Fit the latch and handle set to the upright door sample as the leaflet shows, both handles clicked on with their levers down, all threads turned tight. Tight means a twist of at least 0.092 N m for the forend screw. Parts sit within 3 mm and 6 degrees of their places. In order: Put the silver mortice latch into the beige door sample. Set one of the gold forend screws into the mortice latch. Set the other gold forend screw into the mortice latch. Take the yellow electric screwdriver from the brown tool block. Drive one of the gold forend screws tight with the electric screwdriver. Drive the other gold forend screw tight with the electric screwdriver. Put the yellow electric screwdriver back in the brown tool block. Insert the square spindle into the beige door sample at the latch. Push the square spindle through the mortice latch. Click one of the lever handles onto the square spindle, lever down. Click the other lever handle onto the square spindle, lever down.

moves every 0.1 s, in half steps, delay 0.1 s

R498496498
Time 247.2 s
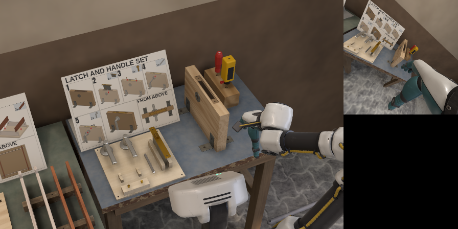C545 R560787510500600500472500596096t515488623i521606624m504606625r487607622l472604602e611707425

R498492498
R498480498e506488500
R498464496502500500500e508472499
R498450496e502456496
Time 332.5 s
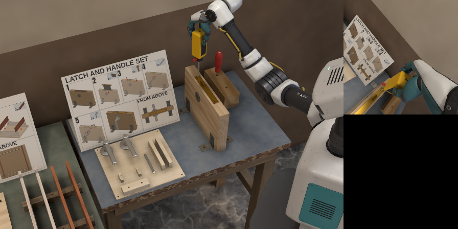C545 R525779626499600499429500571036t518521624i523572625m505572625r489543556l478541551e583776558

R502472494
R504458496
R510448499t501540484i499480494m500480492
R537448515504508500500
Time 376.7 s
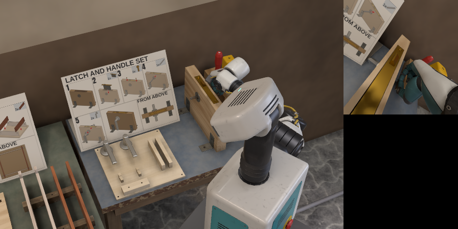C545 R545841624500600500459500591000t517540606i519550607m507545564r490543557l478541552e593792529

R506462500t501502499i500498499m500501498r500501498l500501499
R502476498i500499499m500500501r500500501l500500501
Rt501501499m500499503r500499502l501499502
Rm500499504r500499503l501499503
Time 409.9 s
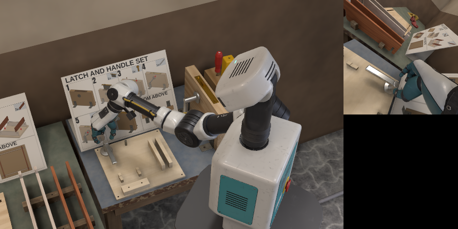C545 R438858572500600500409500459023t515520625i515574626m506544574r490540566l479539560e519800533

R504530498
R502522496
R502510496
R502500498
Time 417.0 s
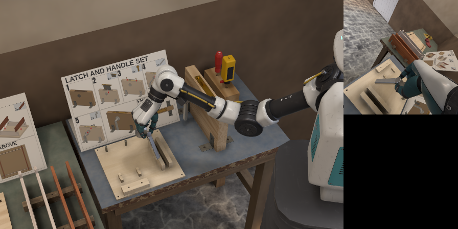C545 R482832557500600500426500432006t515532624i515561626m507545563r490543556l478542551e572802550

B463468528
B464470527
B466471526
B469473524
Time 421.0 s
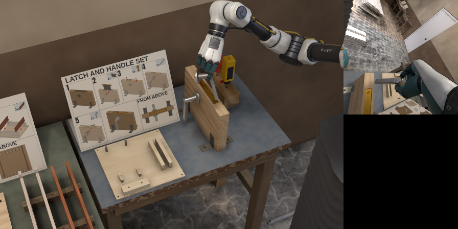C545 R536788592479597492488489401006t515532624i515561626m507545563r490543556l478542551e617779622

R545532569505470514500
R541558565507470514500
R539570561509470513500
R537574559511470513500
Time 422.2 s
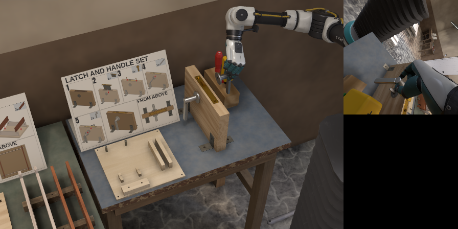C545 R555823625462592490539506408006t516532624i515561626m507545563r490543556l478542551e637771634

hold
hold
hold
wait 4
R502516502496498504500
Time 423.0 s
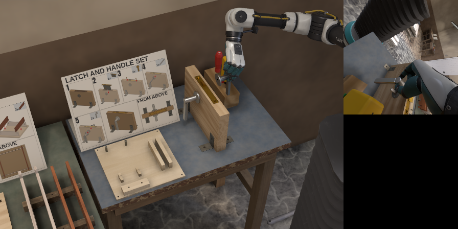C545 R555823625462592490539506408006t516532624i515561626m507545563r490543556l478542551e637771633

R504538506491494509500
R505548508489492509500
R502548506490494507500
R502542502
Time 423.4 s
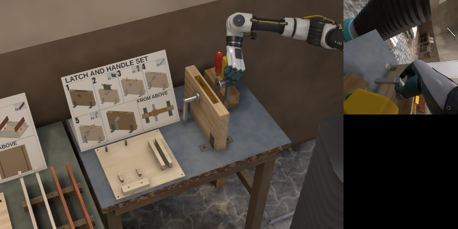C545 R555833626458589482543502410006t516532624i515561626m507545563r490543556l478542551e636777630

R502532498498498502500
R502514498
hold
hold
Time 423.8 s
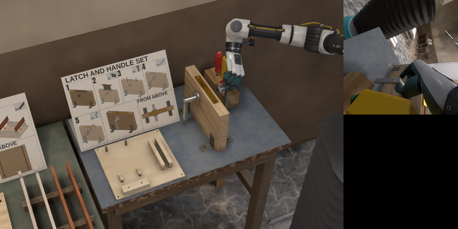C545 R555838626457588480544501410006t516532624i515561626m507545563r490543556l478542551e635781628

hold
R500496496
R498496494
R494496494
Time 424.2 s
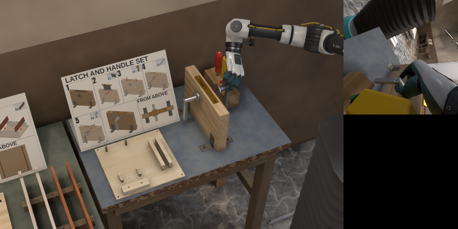C545 R555838626457588481544501410006t516532624i515561626m507545563r490543556l478542551e634781628

R494496494
R494496494
R494494496
R496496496
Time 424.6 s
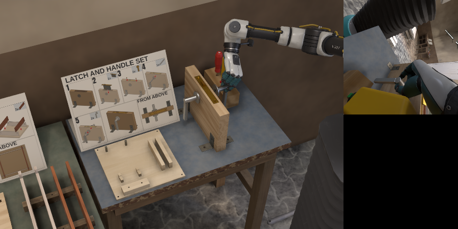C545 R553838626457588481544501410006t516532624i515561626m507545563r490543556l478542551e632783627

hold
hold
R502494498
hold
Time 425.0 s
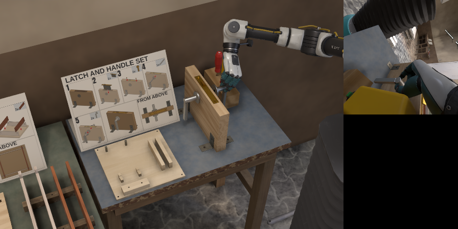C545 R552838626457588481544501410006t516532624i515561626m507545563r490543556l478542551e632783627

hold
hold
R504500502500500498500t500518494
R506504506
R504508504
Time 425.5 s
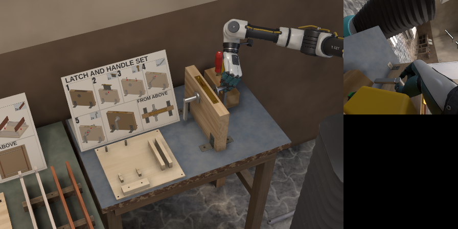C545 R553839626458589480544501410006t515532624i515561626m507545563r490543556l478542551e632783626

R500510500502502500500
R500504498
R502498498
hold
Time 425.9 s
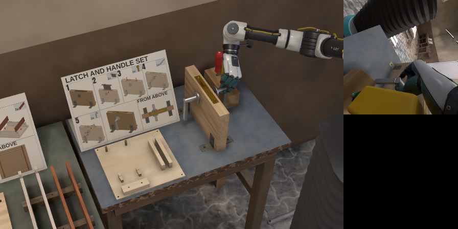C545 R553841627458589481543501410006t515532624i515561626m507545563r490543556l478542551e631784625

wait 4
R500496498498500500500
R498494496496502500500
R498494494498504500500
R498496496
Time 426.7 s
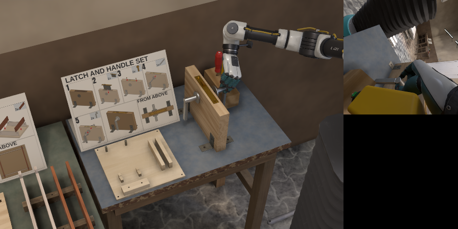C545 R552840626458588480542500409006t515532624i515561626m507545563r490543556l478542551e631784625

R498496496t502518494
R496496496
R498496496
R500496496
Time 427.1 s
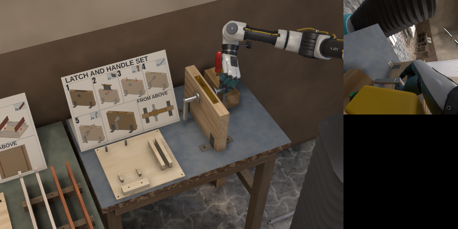C545 R551840626458588481541500409006t515532624i515561626m507545563r490543556l478542551e630785624

R502498496
hold
R500496498
R498496496
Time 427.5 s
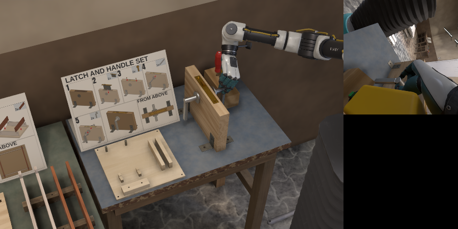C545 R551841626458588481541500409006t515532624i515561626m507545563r490543556l478542551e629785624

R496496494
R493496492498500500500
R491496493
R491496493498500498500
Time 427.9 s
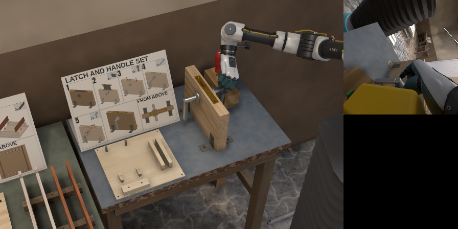C545 R549841625457588480541499409006t515532624i515561626m507545563r490543556l478542551e627787623

R491496493498500498500
R491496493496500498500
R491496493496500498500
R491494493496500498500
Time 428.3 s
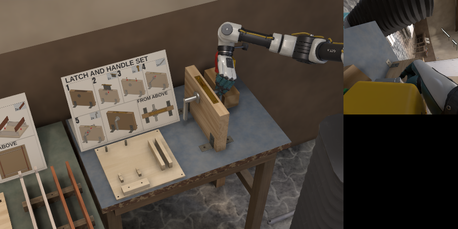C545 R547841624459588477541496409006t515532624i515561626m507545563r490543556l478542551e623788620

R493494492
R496494494
R496496494
R494496494
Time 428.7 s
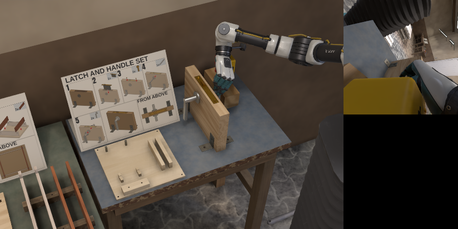C545 R546841623460588476541494409006t516532624i515561626m507545563r490543556l478542551e621788619

R491496493
R502496498
hold
hold
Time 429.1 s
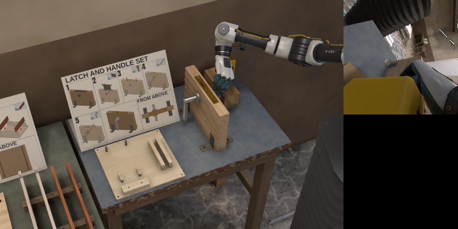C545 R546841624459588476541495409006t516532624i515561626m507545563r490543556l478542551e621788619

R500496496
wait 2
Rt501516495i503483494
Rt500512497i502486496
R500492496t500509498i502489497
R498490496t500508498i501491497
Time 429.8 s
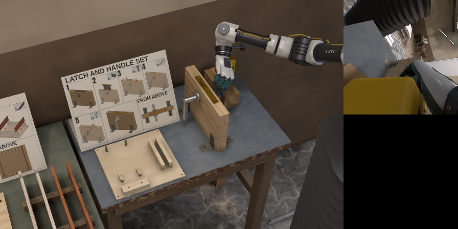C545 R546840623460588476541494409006t516532624i515561626m507545563r490543556l478542551e621788619

R498490496t500507498i501492497
R498488496t499506498i501493498m500500501r500500501l501500501
Rm500499502l501499501
Rt499505499i501494499m500499503r500499502l501499502
Rm499499503r500499502
